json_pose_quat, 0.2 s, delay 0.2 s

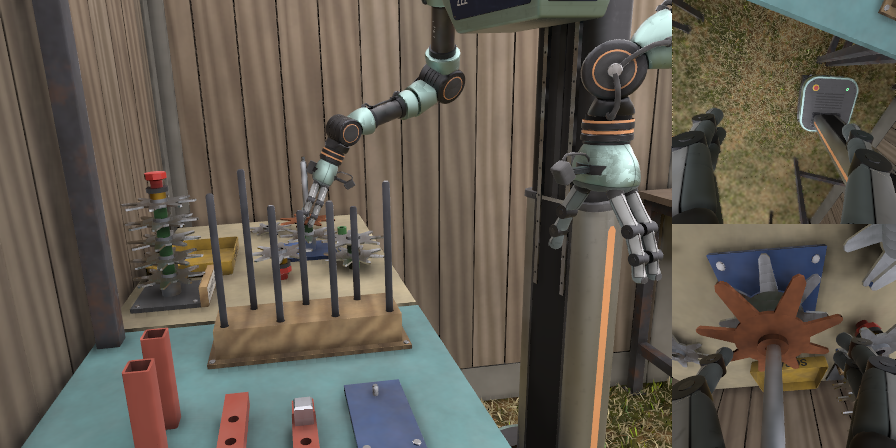R 375 -394 106, 45 -9 -89, 26 97 3, 114, tips 0 -67 146, 12 65 146, -12 64 147. L 203 363 188, 0 0 -100, 0 -100 0, 126, tips 0 75 145, 12 -74 147, -12 -74 147. Base. Camera 755 866 422, -33 -91 -25, -93 36 -5
{"right": {"position": [0.375, -0.394, 0.106], "rotation": [0.238, 0.131, 0.962, -0.016], "gripper": 0.114, "thumb": [0.000, -0.067, 0.146], "index": [0.012, 0.065, 0.146], "middle": [-0.012, 0.064, 0.147]}, "left": {"position": [0.203, 0.363, 0.188], "rotation": [0.002, 1.000, 0.001, 0.000], "gripper": 0.126, "thumb": [0.000, 0.075, 0.145], "index": [0.012, -0.074, 0.147], "middle": [-0.012, -0.074, 0.147]}, "base": [0.000, 0.000, 0.000]}

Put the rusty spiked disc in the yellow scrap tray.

{"right": {"position": [0.375, -0.395, 0.089], "rotation": [0.235, 0.132, 0.963, -0.016], "thumb": [0.000, -0.066, 0.146], "index": [0.012, 0.064, 0.147], "middle": [-0.012, 0.065, 0.147]}}
